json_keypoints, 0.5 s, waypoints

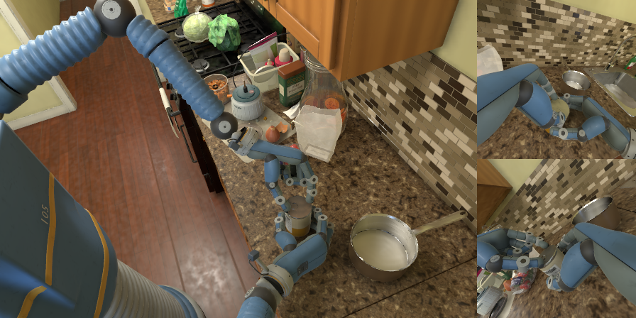R 774 -103 983, 28 91 -31, 96 -29 0, 72, tips 27 25 198, 37 122 200, 7 124 199, -22 122 193. L 775 -88 1054, -4 -64 -76, -100 6 0, 28, tips 28 -39 198, 27 -115 199, 11 -71 102, -19 -68 90. Camera 525 -594 1914, 13 65 -75, 93 -34 -13
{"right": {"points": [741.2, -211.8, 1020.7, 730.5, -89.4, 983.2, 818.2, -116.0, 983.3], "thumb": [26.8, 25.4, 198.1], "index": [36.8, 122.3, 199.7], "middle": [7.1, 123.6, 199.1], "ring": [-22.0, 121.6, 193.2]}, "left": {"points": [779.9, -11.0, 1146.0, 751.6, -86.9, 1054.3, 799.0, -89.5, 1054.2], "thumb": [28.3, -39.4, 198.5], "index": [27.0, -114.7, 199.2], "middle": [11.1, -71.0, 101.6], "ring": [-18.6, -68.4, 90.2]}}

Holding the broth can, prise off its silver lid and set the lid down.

{"right": {"points": [741.8, -212.5, 1015.2, 738.3, -92.2, 978.1, 811.6, -114.5, 977.9], "thumb": [27.5, 63.5, 190.1], "index": [36.9, 96.5, 194.7], "middle": [6.9, 114.4, 197.5], "ring": [-22.1, 116.9, 192.5]}, "left": {"points": [785.2, -12.3, 1150.2, 759.8, -88.4, 1059.5, 792.2, -90.2, 1057.7], "thumb": [27.6, -62.8, 192.6], "index": [29.1, -97.1, 195.3], "middle": [11.2, -71.2, 101.4], "ring": [-18.6, -68.6, 89.8]}}
